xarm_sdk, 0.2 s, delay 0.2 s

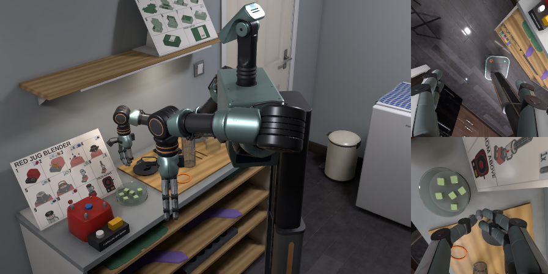R 520 -430 131, 0 0 -100, 49 -87 0, 4, tips 0 -12 145, 12 12 146, -12 5 145. L 315 325 445, 0 0 -100, 0 -100 0, 126, tips 0 75 145, 12 -74 147, -12 -74 147. Base. Camera 291 1334 1158, -7 -88 -46, -100 8 -2
right.set_servo_cartesian([520.5, -429.8, 131.1, -179.8, 0.1, 29.0])
right.set_gripper_position(25)
right.move_thumb(0.0, -12.2, 145.5)
right.move_index(11.5, 11.9, 146.3)
right.move_middle(-11.5, 5.3, 145.5)
left.set_servo_cartesian([315.2, 325.2, 445.2, -179.9, 0.2, 0.0])
left.set_gripper_position(850)
left.move_thumb(0.0, 75.1, 145.4)
left.move_index(11.5, -74.1, 146.5)
left.move_middle(-11.5, -74.1, 146.5)
base.move(0.0, 0.0, 0.0)

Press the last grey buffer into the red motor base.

right.set_servo_cartesian([558.4, -361.2, 135.3, -179.9, 0.1, 18.5])
right.set_gripper_position(0)
right.move_thumb(0.0, -9.1, 144.3)
right.move_index(11.5, 6.0, 144.1)
right.move_middle(-11.5, 5.2, 145.5)
left.set_servo_cartesian([314.1, 326.2, 445.1, -179.9, 0.2, 0.0])
base.move(0.1, -0.1, 0.0)
